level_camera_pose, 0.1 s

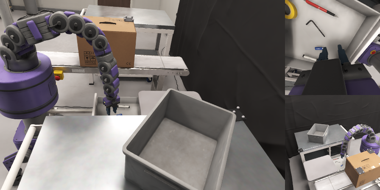R -115 877 885, 0 100 -1, -80 0 -60, 36. Base. Camera 1000, 6 63 78, 99 -10 0
R471719471500600499420500440036 B500500500

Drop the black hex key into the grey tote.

R480720470501600500431501428036
